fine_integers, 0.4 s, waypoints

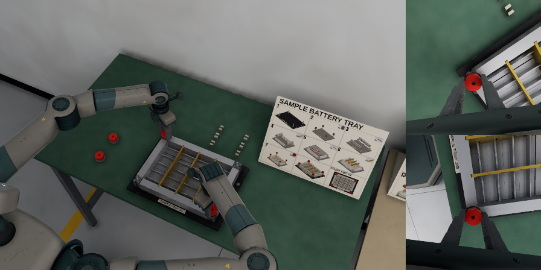R 509 -379 86, 0 0 -100, 95 -30 0, 37. L 742 -53 85, 0 0 -100, -46 -89 0, 36. Base. Camera -57 -667 1455, 51 28 -81, 44 -90 -3
50916,-37883,8581,-25320,-18557,40,3669,74223,-5326,8471,-30504,7454,-3,3564,0,0,0

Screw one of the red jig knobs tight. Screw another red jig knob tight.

50882,-37819,8556,-17118,-26390,-22,4941,74230,-5237,8432,-31220,-3743,-66,4664,11,-16,0
